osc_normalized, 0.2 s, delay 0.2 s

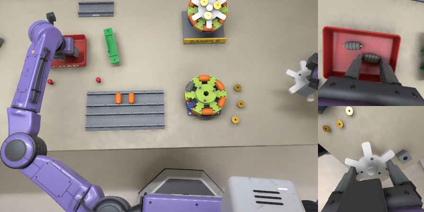R 483 -309 167, 0 0 -100, 91 -42 0, 82. L 609 487 31, 25 1 -97, 3 -100 0, 47. Base. Camera 142 132 963, 29 1 -96, 5 -100 0

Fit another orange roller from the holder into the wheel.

[0.000, 0.000, 0.000, 0.000, 0.000, 0.000, -0.59, -0.027, -0.025, 0.242, 0.000, 0.004, 0.049, 0.00, 0.000, 0.000, 0.000]
